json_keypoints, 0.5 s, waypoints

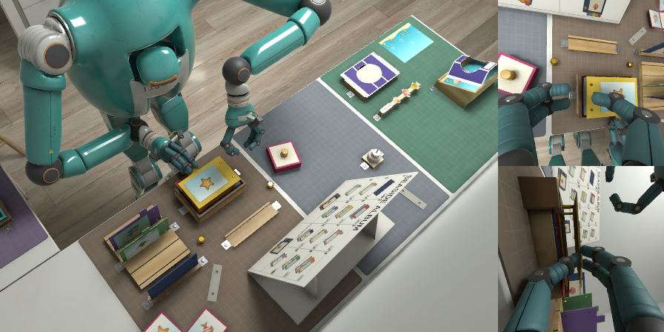R 364 -76 867, 98 16 15, -15 0 99, 0, tips 0 -7 144, 12 6 147, -12 5 147. L 446 47 942, 44 -22 -87, -5 -97 22, 28, tips 0 23 130, 12 -22 131, -12 -22 131. Base. Camera 916 -420 2016, -34 36 -87, 65 76 6
{"right": {"points": [247.1, -94.9, 848.8, 365.7, -75.8, 856.6, 362.7, -75.9, 876.4], "thumb": [0.0, -6.9, 144.5], "index": [11.5, 6.0, 146.5], "middle": [-11.5, 5.4, 146.6]}, "left": {"points": [393.8, 73.6, 1047.1, 445.1, 23.9, 947.7, 447.6, 70.4, 937.3], "thumb": [0.0, 22.7, 129.7], "index": [11.5, -22.0, 130.8], "middle": [-11.5, -22.1, 130.8]}, "base": [0.0, 0.0, 0.000]}

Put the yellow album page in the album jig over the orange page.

{"right": {"points": [246.0, -95.0, 868.4, 363.8, -76.1, 852.1, 364.8, -75.4, 872.1], "thumb": [0.0, 16.1, 130.5], "index": [11.5, -16.0, 134.5], "middle": [-11.5, -16.3, 134.7]}, "left": {"points": [393.9, 73.6, 1047.2, 445.2, 23.8, 947.8, 447.8, 70.5, 937.3], "thumb": [0.0, 22.6, 129.7], "index": [11.5, -21.7, 130.8], "middle": [-11.5, -21.7, 130.7]}}
